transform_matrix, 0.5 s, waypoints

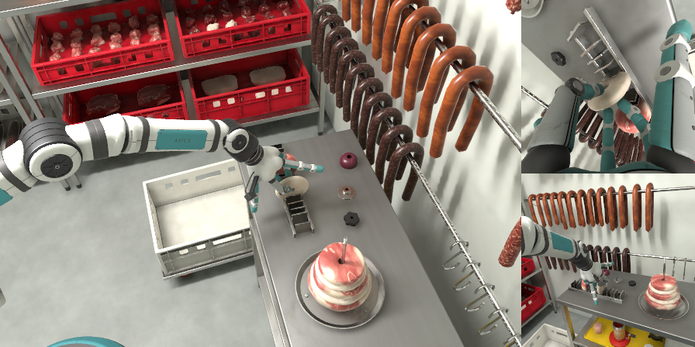R 880 -174 99, 46 -21 -86, 42 91 0, 32, tips 0 -24 146, 108 -35 134, 14 19 147, -14 20 146, -109 -36 132. Base. Camera 350 -848 1163, 36 53 -77, 78 -62 -6
matrix: -0.784 0.421 0.456 0.880 0.363 0.907 -0.213 -0.174 -0.504 -0.002 -0.864 0.099; gripper: 0.032; thumb: 0.000 -0.024 0.146; index: 0.108 -0.035 0.134; middle: 0.014 0.019 0.147; ring: -0.014 0.020 0.146; little: -0.109 -0.036 0.132
base: 0.000 0.000 0.000

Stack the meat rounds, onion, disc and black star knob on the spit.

matrix: -0.784 0.421 0.456 0.880 0.363 0.907 -0.213 -0.174 -0.503 -0.002 -0.864 0.099; gripper: 0.015; thumb: 0.000 -0.015 0.147; index: 0.113 -0.037 0.129; middle: 0.007 0.010 0.147; ring: -0.010 0.013 0.147; little: -0.112 -0.037 0.129
